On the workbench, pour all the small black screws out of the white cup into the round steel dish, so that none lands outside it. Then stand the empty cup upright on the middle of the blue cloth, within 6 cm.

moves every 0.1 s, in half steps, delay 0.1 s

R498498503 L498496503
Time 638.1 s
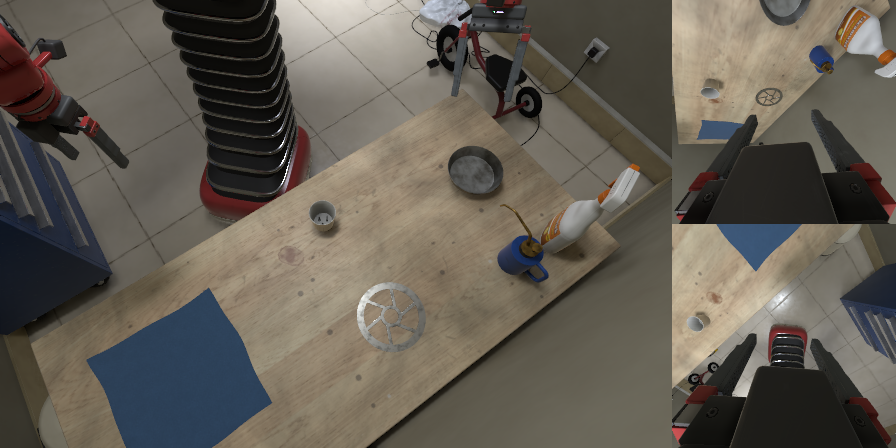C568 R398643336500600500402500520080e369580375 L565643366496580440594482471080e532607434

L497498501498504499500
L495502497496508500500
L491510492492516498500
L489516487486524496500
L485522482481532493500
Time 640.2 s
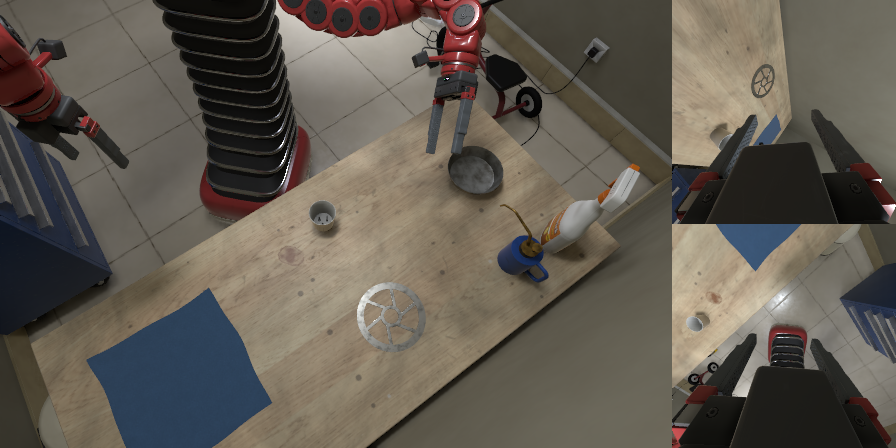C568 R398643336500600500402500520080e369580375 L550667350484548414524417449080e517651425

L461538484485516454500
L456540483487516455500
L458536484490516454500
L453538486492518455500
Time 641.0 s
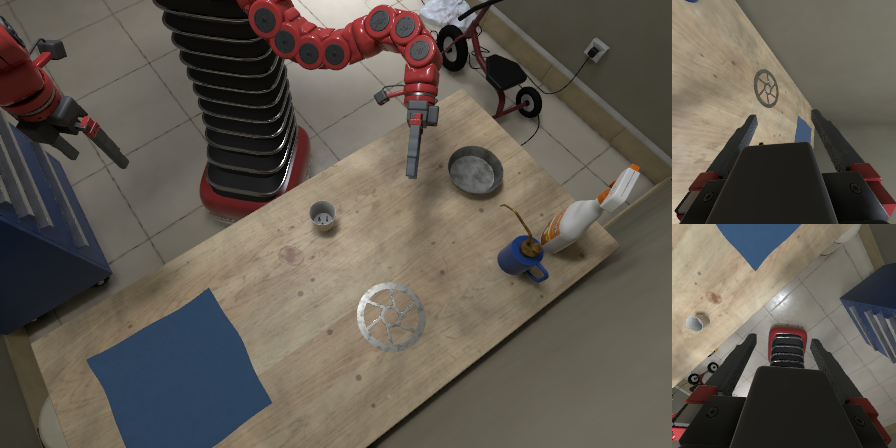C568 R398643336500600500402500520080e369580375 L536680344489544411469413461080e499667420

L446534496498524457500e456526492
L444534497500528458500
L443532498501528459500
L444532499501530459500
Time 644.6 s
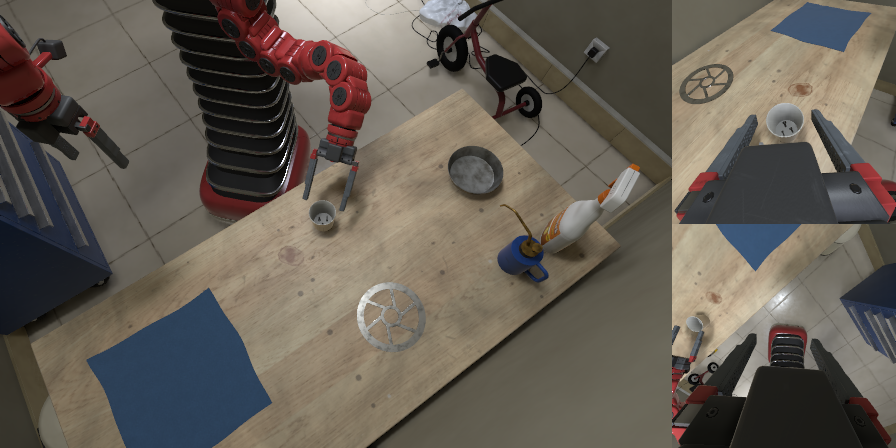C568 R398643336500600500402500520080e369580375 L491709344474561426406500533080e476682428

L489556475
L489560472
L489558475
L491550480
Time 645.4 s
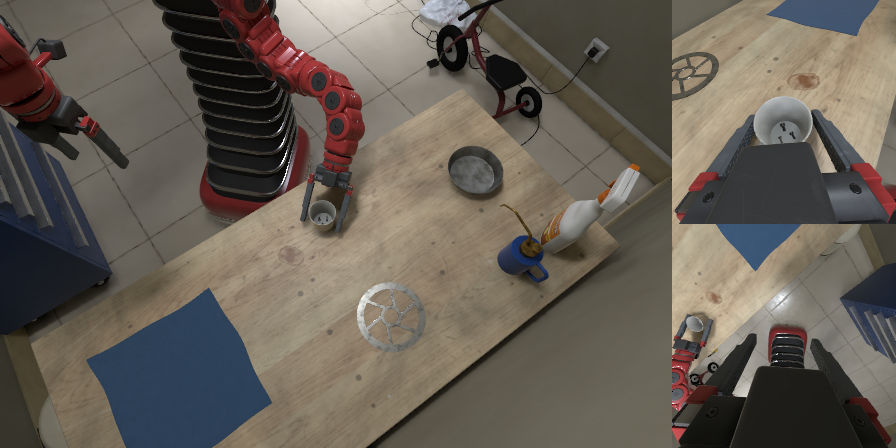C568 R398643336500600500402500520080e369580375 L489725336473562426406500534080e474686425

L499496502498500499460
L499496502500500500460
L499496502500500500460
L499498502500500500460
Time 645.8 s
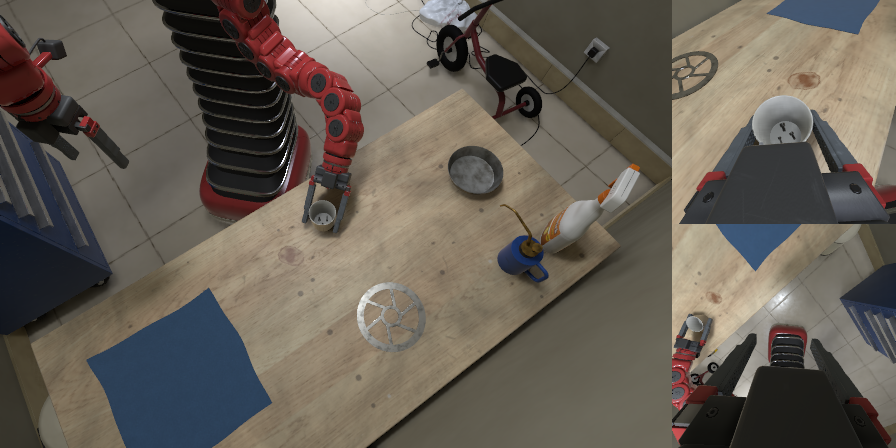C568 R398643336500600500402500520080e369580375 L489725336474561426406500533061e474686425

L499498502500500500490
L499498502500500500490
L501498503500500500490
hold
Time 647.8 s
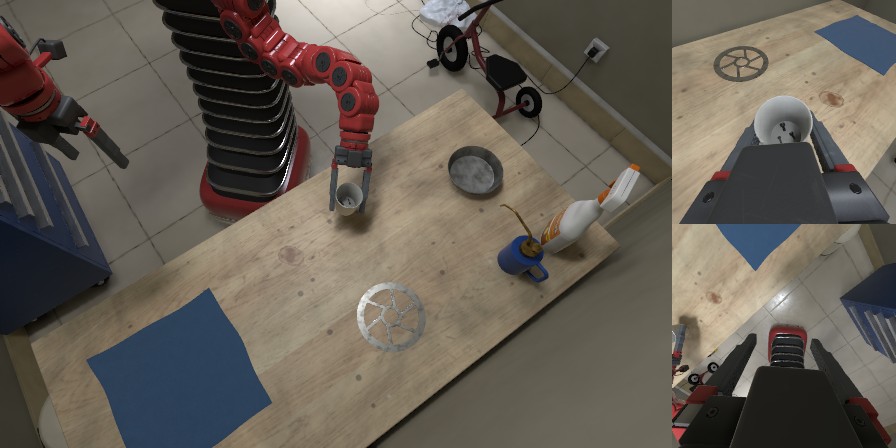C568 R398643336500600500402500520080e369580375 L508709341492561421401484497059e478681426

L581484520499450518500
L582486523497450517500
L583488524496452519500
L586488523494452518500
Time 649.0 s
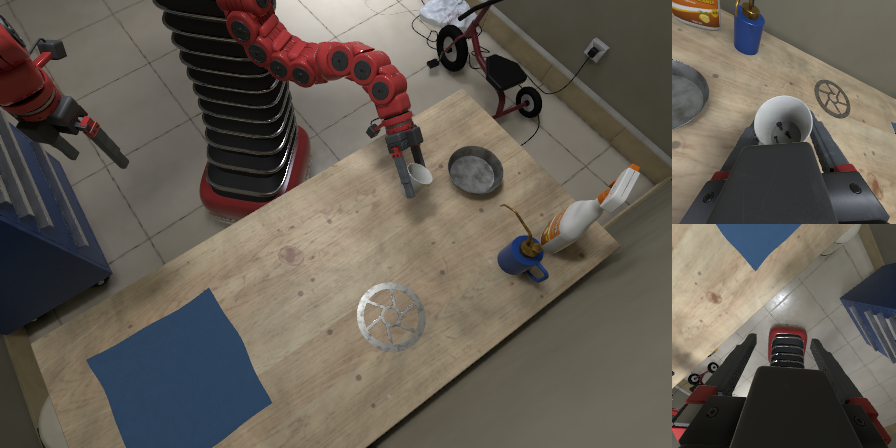C568 R398643336500600500402500520080e369580375 L550705351534559427440453435059e484679423

L598494531484454519500
L596498530483454520500
L598500531482456519500
L598498531479458520500
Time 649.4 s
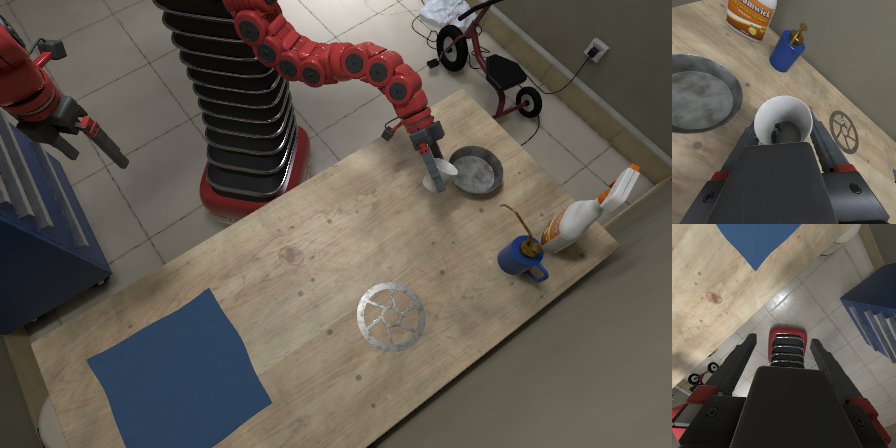C568 R398643336500600500402500520080e369580375 L568705355547557433467441427059e492676420

L598500531476460521500
L595498531474462520500
L586500528476466521500
L570498523479474515500
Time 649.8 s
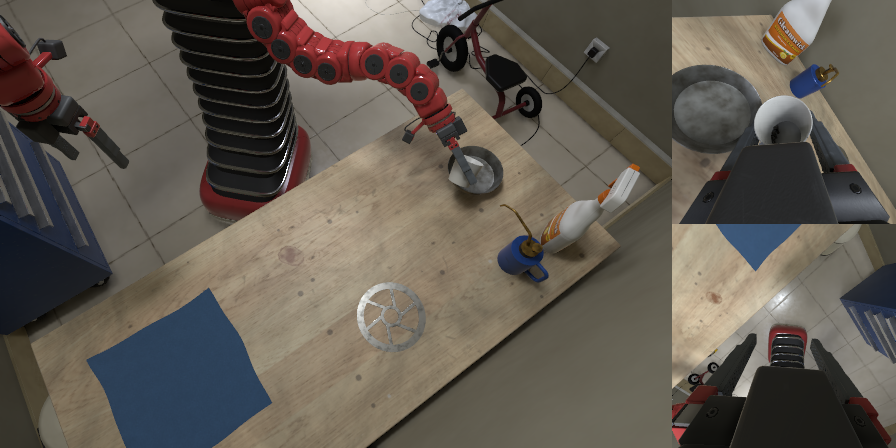C568 R398643336500600500402500520080e369580375 L582706359554555436488430430059e499674421

L548500517483482513500
L526498511
L510496506
L501496503499498502500
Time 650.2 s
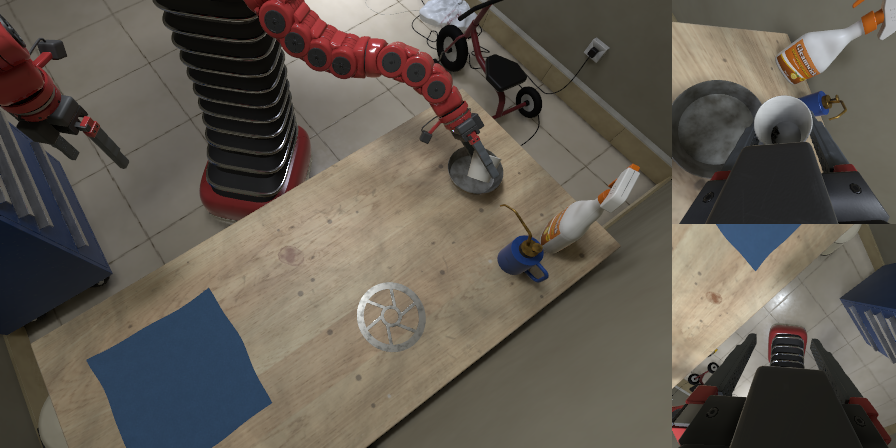C568 R398643336500600500402500520080e369580375 L592706362557553437502423437059e506671422

hold
hold
hold
L497498501496498502500
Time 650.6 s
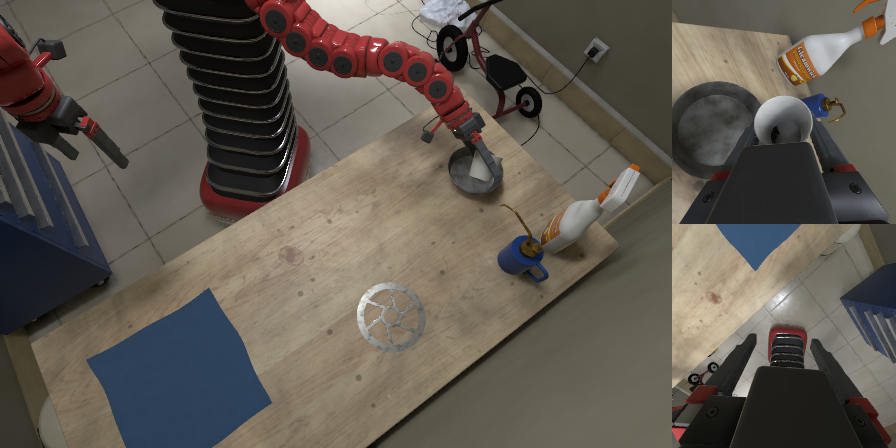C568 R398643336500600500402500520080e369580375 L593706362557553438503422437059e506671422

L499498502491494507500
L499498502483488513500
L502498504476484516500
L504498505470480519500
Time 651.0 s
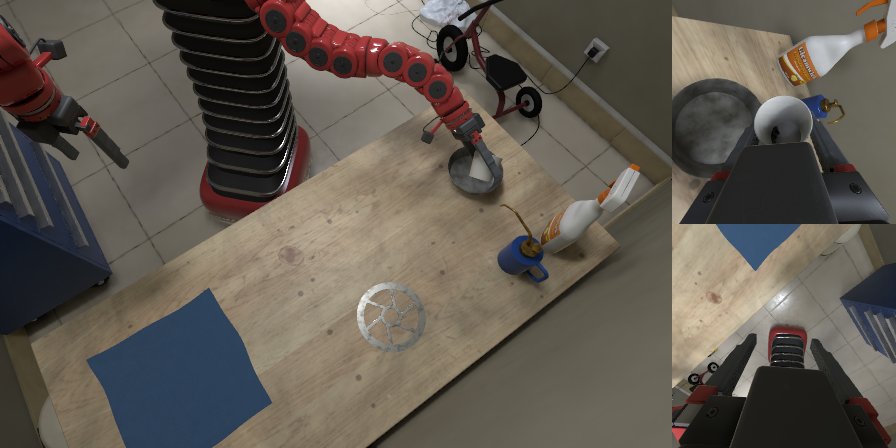C568 R398643336500600500402500520080e369580375 L593706362558552437509419441059e506671422

L507500504466478522500
L510500503463476522500
L510500503462478524500
L511502504462478524500
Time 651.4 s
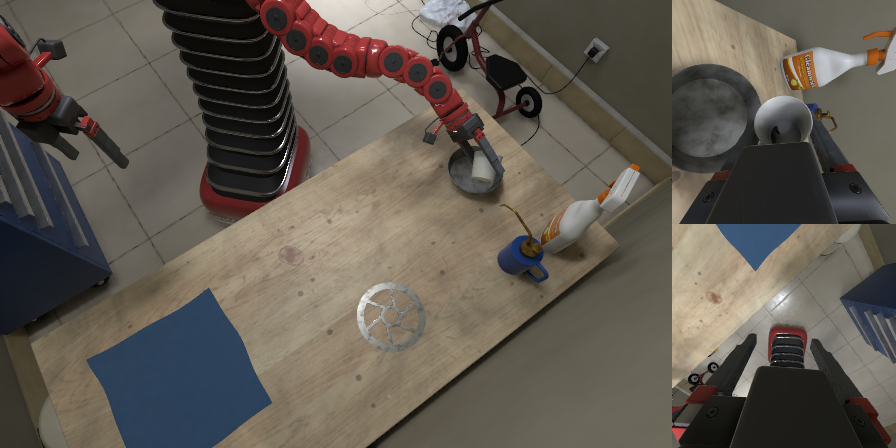C568 R398643336500600500402500520080e369580375 L594707362559547435526412460059e506672423

L510502506462478524500
L508504502461480523500
L505502503461480523500
L504502505461482523500
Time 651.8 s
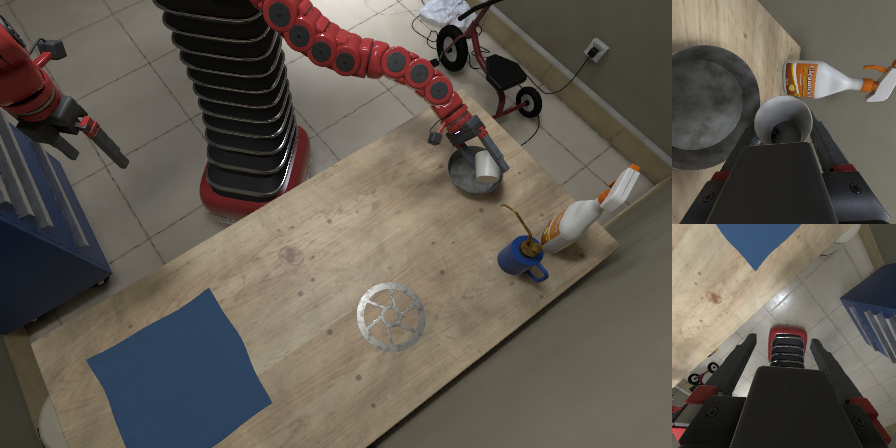C568 R398643336500600500402500520080e369580375 L596707362561541432541410483059e507673425

L501502503461482523500
L499500502462484521500
L499500502464486521500
L499502502468488518500
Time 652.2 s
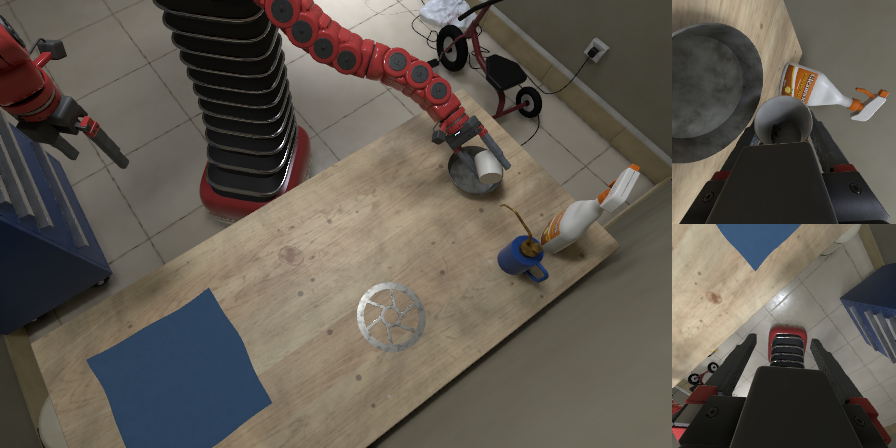C568 R398643336500600500402500520080e369580375 L597708362563535431552415504059e507674426

L501500503472490516500
L501496503473490514500
L498496503473492514500
L496496502473492514500
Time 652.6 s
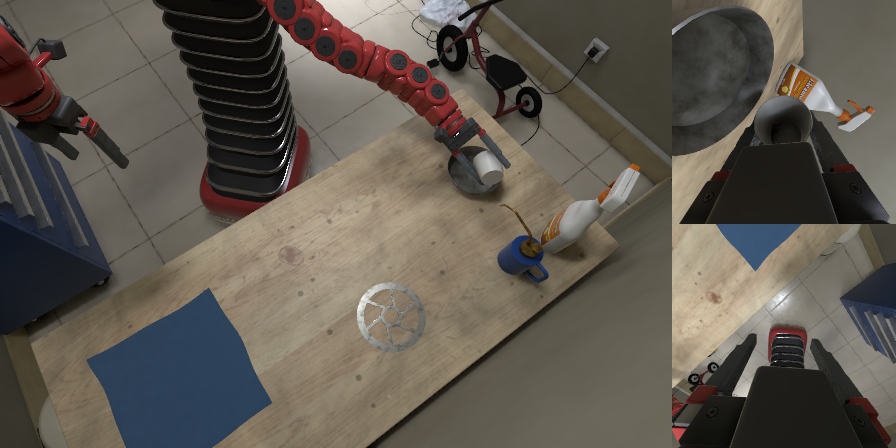C568 R398643336500600500402500520080e369580375 L597709362565528429559423524059e508675428

L499494502474494512500
L499492502474494512500
L499490502474494512500
L499492502473494514500
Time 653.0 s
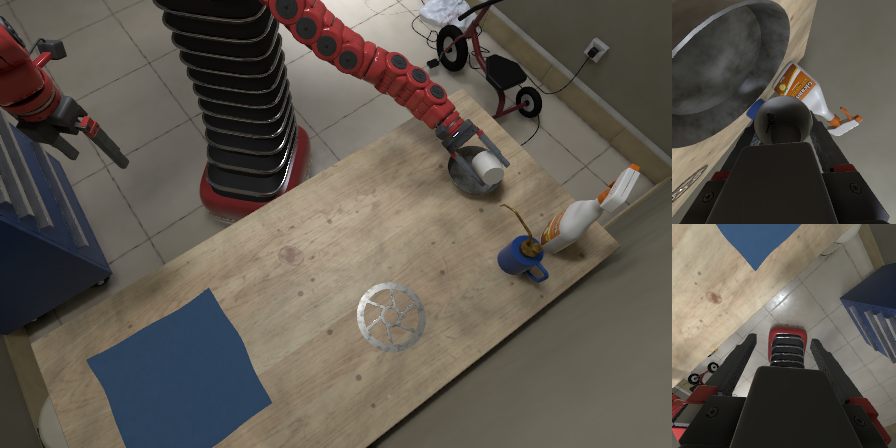C568 R398643336500600500402500520080e369580375 L597709362566522428564432537059e508676429

L497494501473494514500
L499494502477496512500
L499494502480496509500
hold
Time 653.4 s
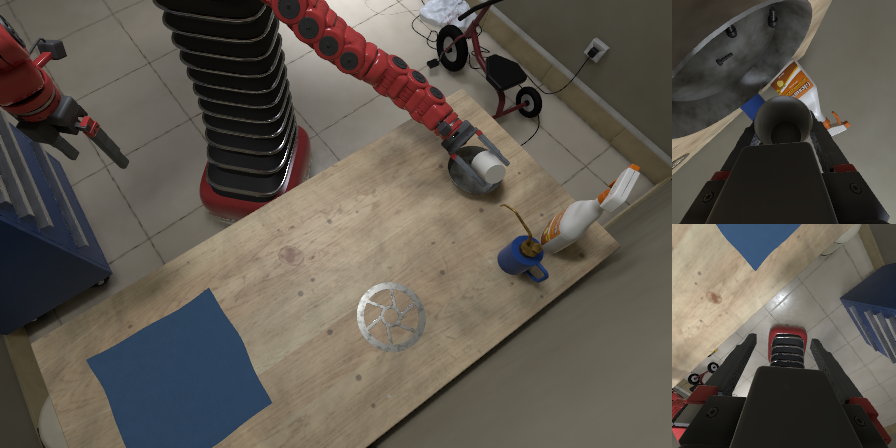C568 R398643336500600500402500520080e369580375 L597708362566517427567443547059e509677430

hold
hold
L497498505
hold
hold
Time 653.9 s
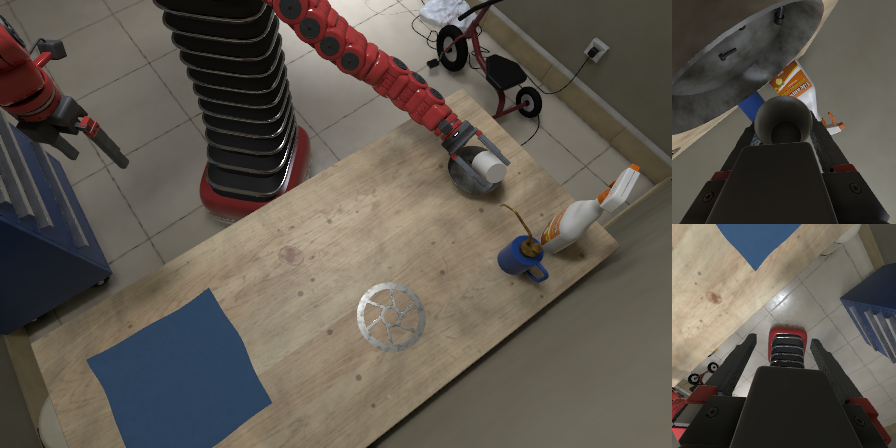C568 R398643336500600500402500520080e369580375 L597708362567515427568447551059e509677430

hold
L496490500504502498500
L494482499510504494500
L489468496521506489500
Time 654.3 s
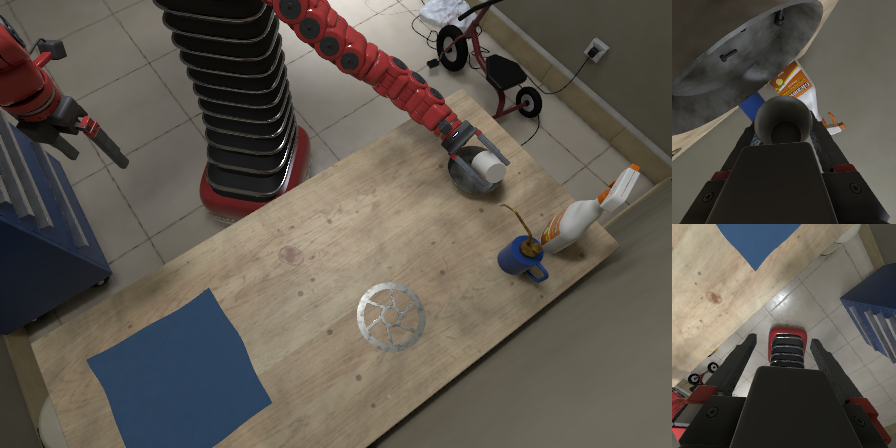C568 R398643336500600500402500520080e369580375 L597708362566516427568446550059e509677430

L485456494528508484500
R495498501 L476448490535510481500
R490498501500502500500 L467448485537514478500
R482498499500504500500 L455454478539518477500
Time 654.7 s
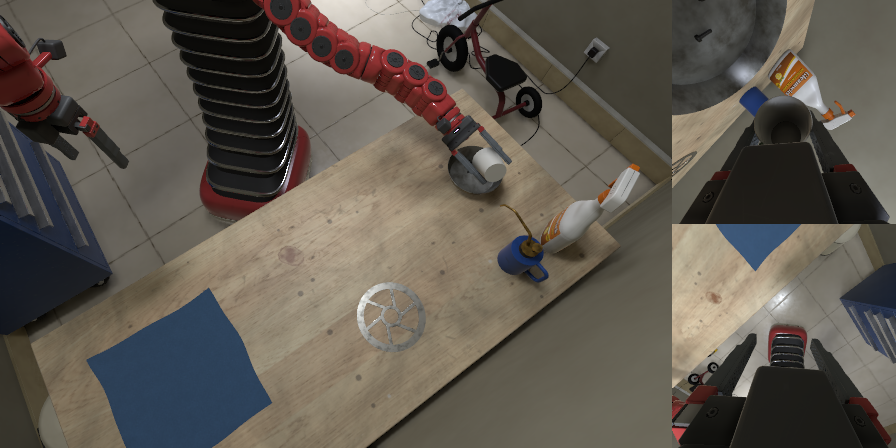C568 R398643336500600500402500520080e369580375 L594701360564524427564432534059e503675425

R474498496500506500500 L446456470538522476500
R465496493498508499500 L437460465538524476500
R457496493498508499500 L431462459536526475500
R451496492498510499500 L423464454535528477500
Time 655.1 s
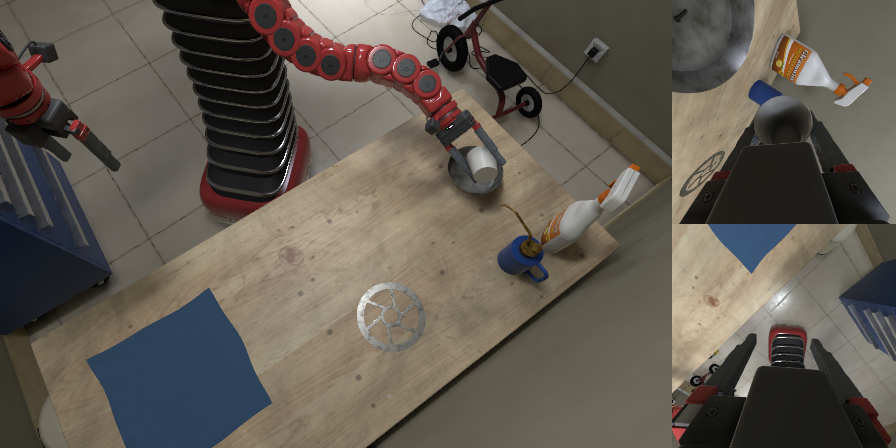C568 R393643334500600500403500524080e366581374 L585694355558532425557419510059e496673419

R447498492500510500500 L420466450533530476500
R445498491500512500500 L413466446531532475500
R444498492500512500500 L413468443531534475500
R444498492500512500500 L409468441530536474500
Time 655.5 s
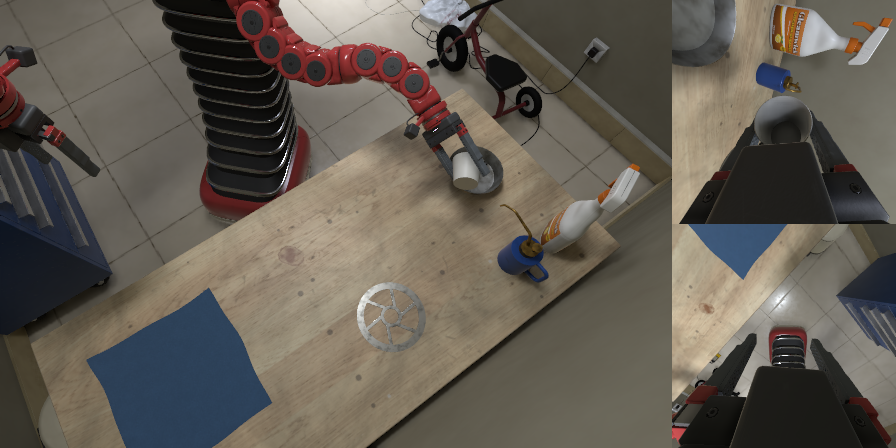C568 R386643333500600500404500529080e361581374 L574689348552537423547412489059e491672414

R443498494500512500500 L406470439527536474500
R445498495500510500500 L401470436525538473500
R449498495500510500500 L398472437525538473500
R455498497500508500500 L395472435524540472500
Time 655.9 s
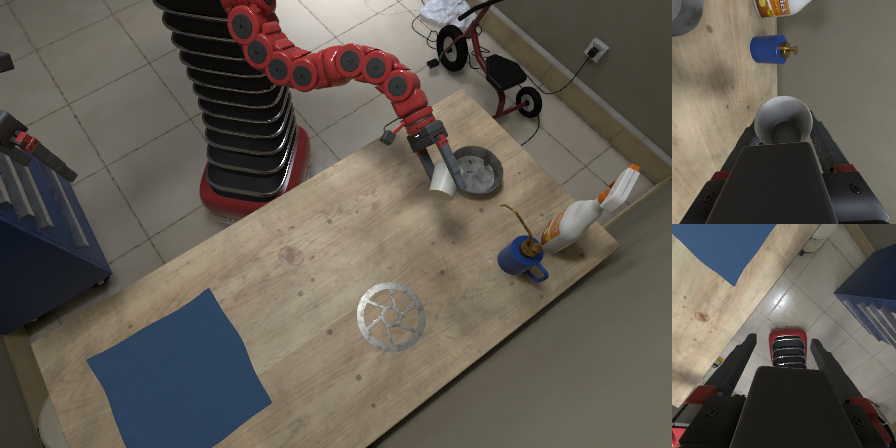C568 R376643331500600500407500536080e354581374 L557684337542543420527410466059e484669408

R463496499500508500500 L395476435523540474500
R471496501 L393474434521540473500
R480498502499504502500 L391474433519540472500
R489498503 L388476431519542472500
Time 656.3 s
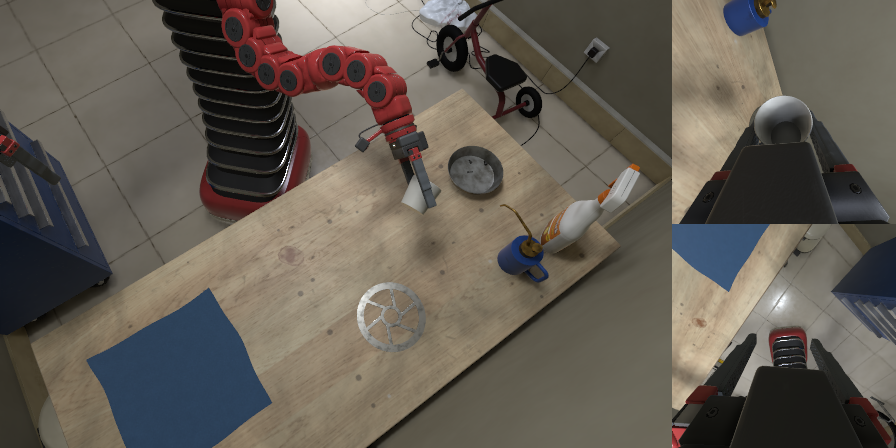C568 R371643330500600501408500539080e351581374 L543681329533547419508412452059e480668404

R493498503 L389476432517542471500
L391476433516540473500
L388476433515540471500
L387476435515540471500
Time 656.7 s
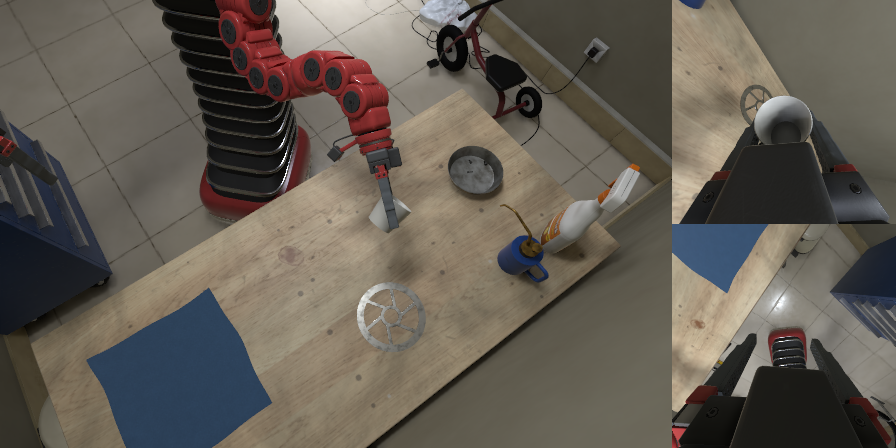C568 R370643330499600500408499539080e350581375 L523677316522552417480419444059e473666398

L387476432513540470500
L387476432510540471500
L387478432510540471500
L386480434508540470500
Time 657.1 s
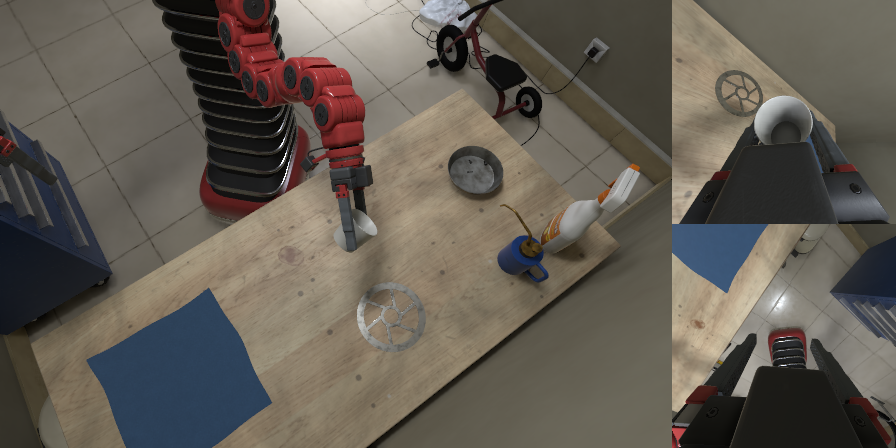C568 R370643330499600500408499539080e350581375 L507674306513555417458428445059e470664393

L384478433508540470500
L382478432507540469500
L382478432507540469500
L382478432504540470500
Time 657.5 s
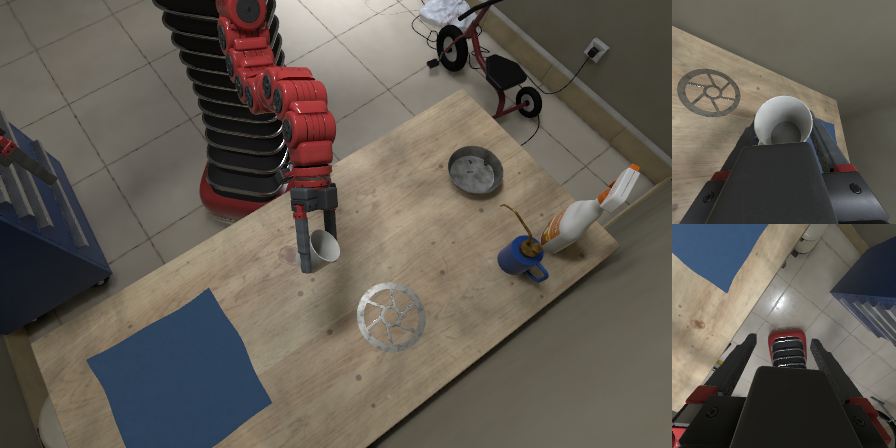C568 R370643330499600500408499539080e350581375 L486671293503558418432441456059e464660384

L382476432504540470500
L381476429502540469500
L379478430502538469500
L379480430501538468500
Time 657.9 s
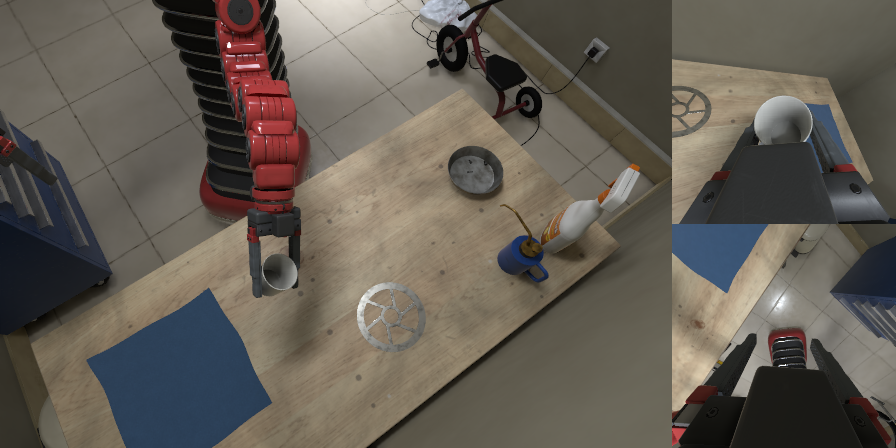C568 R370643330499600500408499539080e350581375 L467669281495560420415456472059e458655375

L380474428499538467500
L380478428497538466500
L378474427494538466500
L377480429494536466500
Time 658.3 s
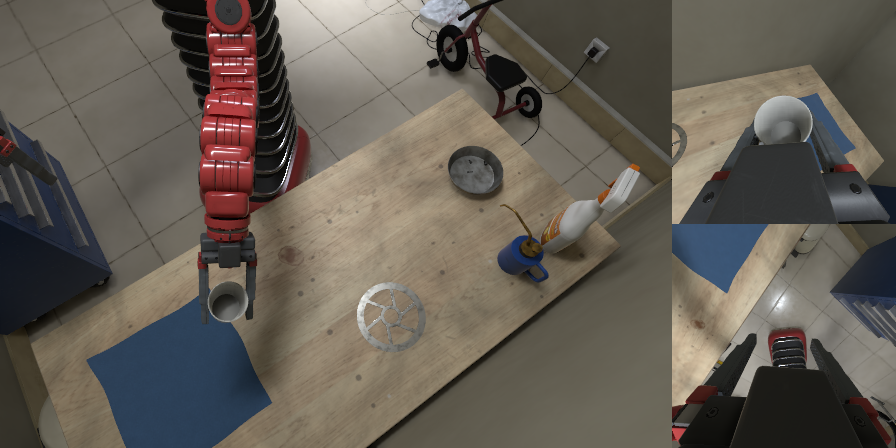C568 R370643330499600500408499539080e350581375 L450666270490561421405471489059e452650368

L378478427494536466500
L380480428494534464500
L383482430494532464500
L387484435494524471500
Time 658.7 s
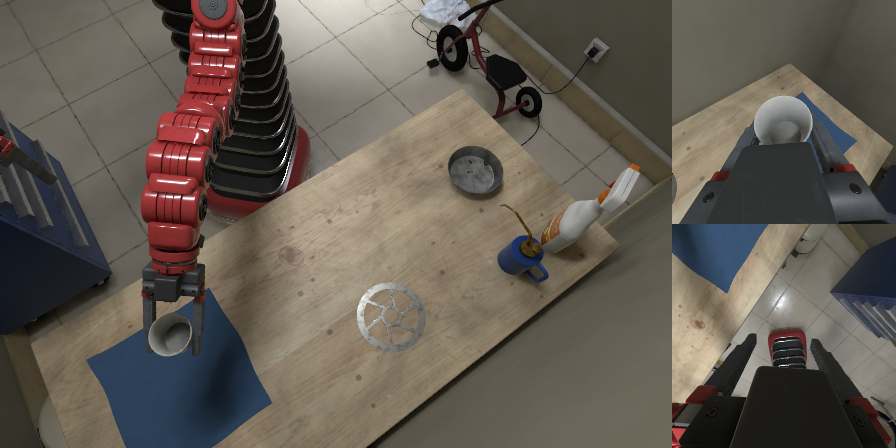C568 R370643330499600500408499539080e350581375 L428664256486562423401492512059e439639356

L397484439
L417490453498506492500
L439492466
L466492482
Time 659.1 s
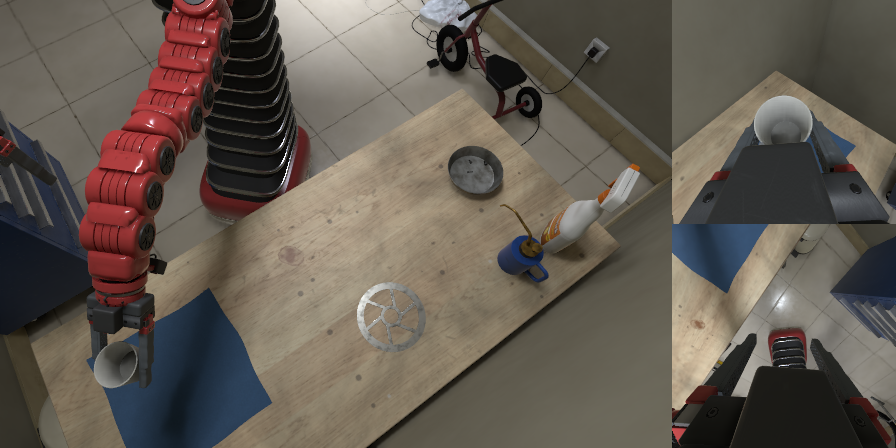C568 R370643330499600500408499539080e350581375 L413662246486562423402501518059e430627349

hold
hold
hold
R501498503
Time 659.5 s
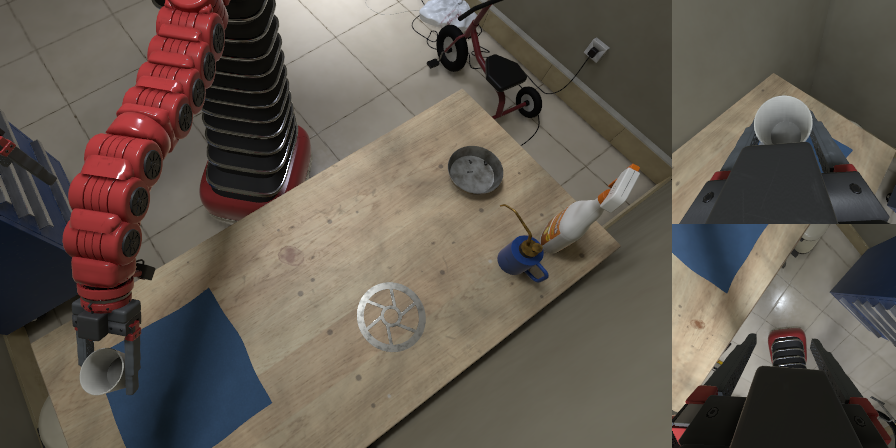C568 R370643330499600500408499539080e350581375 L411662246486562423402500518059e429626348

hold
L499496502
hold
R499496506
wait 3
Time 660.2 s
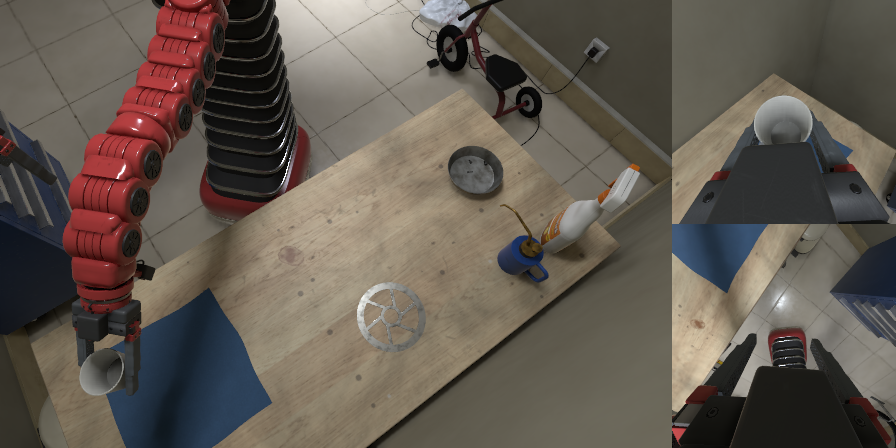C568 R370642331499600500408499539080e350581375 L411662246486562423402500518059e429626348

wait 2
R501502503 L501502503
R501512503e499508497 L501510503e501506494
R501524503e499520497 L501524503e501520494
R501538503e499536497 L499536502e501534494
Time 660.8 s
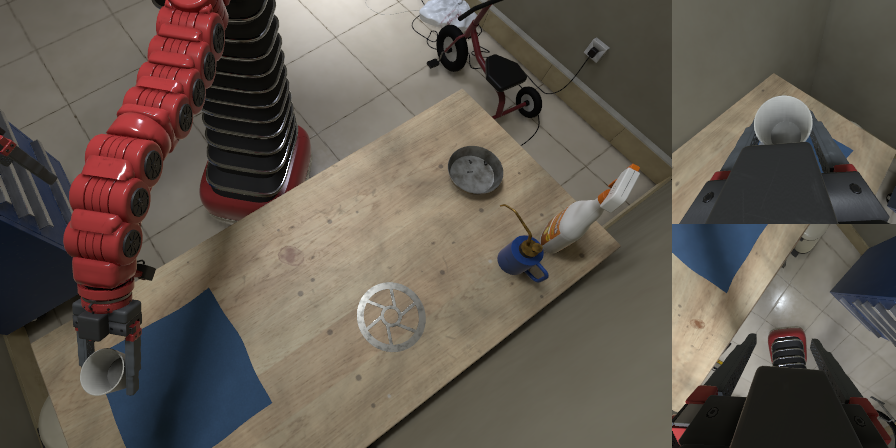C568 R370643331499600500408499539080e350581375 L411663246486562422402500518059e429626348

R499548502e499548497 L499548502e500544496
R498560503e499558497 L499558502e500552496
R500570504e499566497 L499568502e500558496
R500570504e499566497 L499566502e500558496
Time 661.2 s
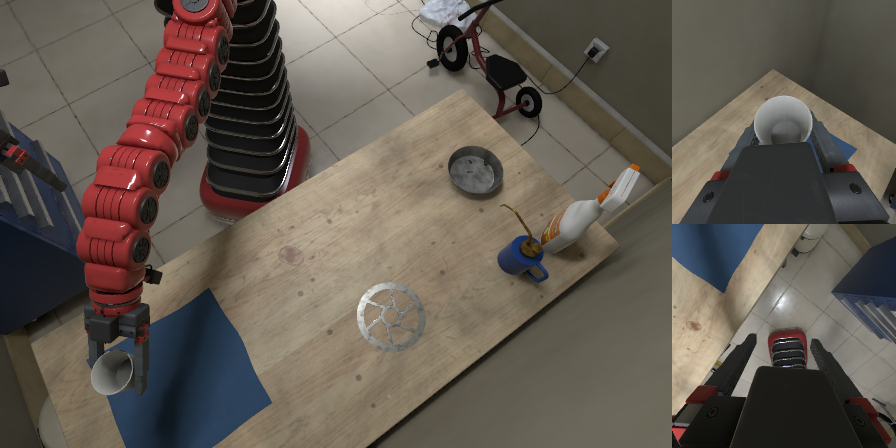C568 R370652331500600500408500539080e350591375 L411672245486562422402500518059e429636348

R500566504e500564496 L498564503e500558496
R499560502e500560496 L500558504e500554496
R499556502e500558496 L501558503e500552496
R501556503e500558496 L499556502e500550496
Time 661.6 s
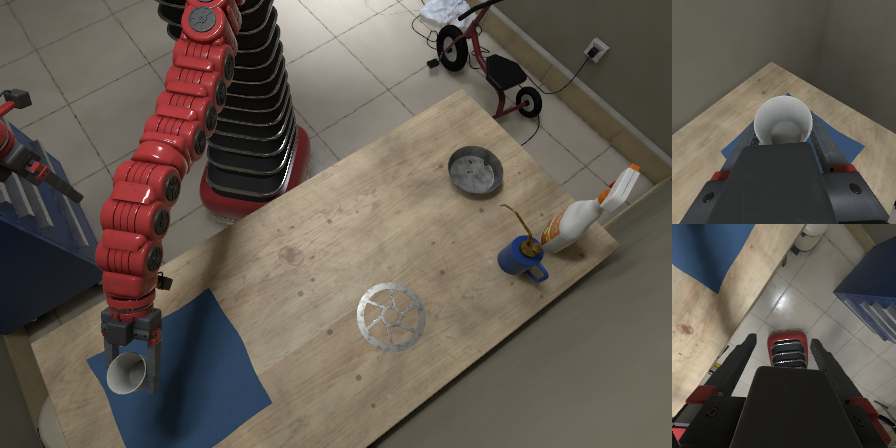C568 R370662331500600500408500539080e350599375 L411682246486562422402500518059e429644348

R500556504e499558497 L499556502e500552496
R500560504e499560497 L499558502e500554496
R500560504e499560497 L501560503e500554496
R501556503e500558496 L499556502e500552496
